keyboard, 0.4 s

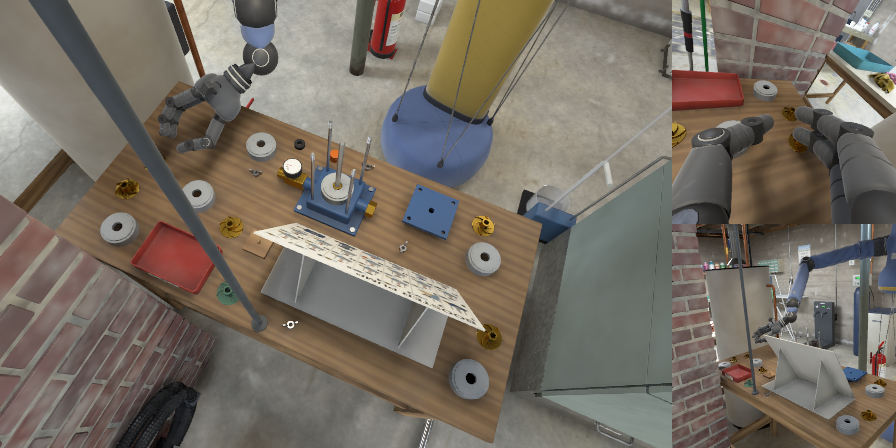R -321 755 555, -73 45 -51, -65 -26 71, 26, tips 0 -25 177, 15 24 178, -15 24 178. Base. Camera 900, 5 91 42, 100 -6 0

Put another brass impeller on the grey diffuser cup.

> a77 f45 w15 i1 e5 j3
